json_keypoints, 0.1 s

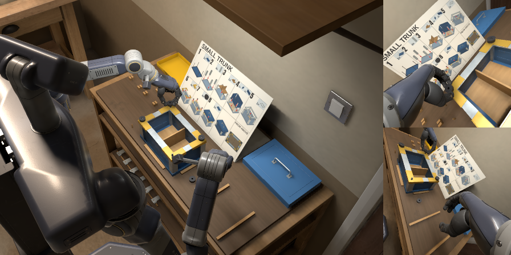R 412 -148 218, 0 0 -100, 77 63 0, 34, tips 15 22 124, 23 71 126, 7 72 125, -10 40 66, -21 39 59. L 518 259 145, -2 -9 -100, -92 38 -1, 17, tips 16 -31 124, 24 -63 126, 6 -62 124, -10 -43 56, -22 -42 51. Base. Camera -33 -646 1222, 38 53 -76, 81 -59 0
{"right": {"points": [411.9, -147.7, 338.0, 391.3, -164.6, 217.9, 432.9, -130.4, 218.1], "thumb": [14.9, 22.4, 124.1], "index": [23.5, 70.8, 125.7], "middle": [6.8, 71.6, 125.4], "ring": [-9.9, 40.2, 65.8], "little": [-21.1, 39.3, 59.3]}, "left": {"points": [521.1, 269.5, 264.9, 501.2, 266.0, 145.2, 535.1, 251.9, 145.6], "thumb": [15.8, -30.7, 124.1], "index": [23.7, -62.6, 125.6], "middle": [6.2, -62.2, 124.2], "ring": [-10.1, -43.4, 55.7], "little": [-21.8, -41.7, 50.8]}, "base": [0.0, 0.0, 0.000]}

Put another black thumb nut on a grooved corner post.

{"right": {"points": [412.1, -148.0, 337.9, 391.4, -164.9, 217.8, 433.3, -130.5, 218.0], "thumb": [15.0, 22.0, 124.9], "ring": [-10.0, 40.2, 65.3], "little": [-21.7, 39.3, 58.6]}, "left": {"points": [521.6, 269.2, 261.2, 508.4, 262.9, 141.6, 528.9, 254.4, 141.8], "thumb": [17.4, -41.2, 121.2], "index": [22.5, -54.5, 123.2], "middle": [6.2, -59.5, 122.9], "ring": [-10.4, -43.0, 55.7], "little": [-21.3, -41.1, 51.3]}, "base": [0.0, 0.1, 0.000]}
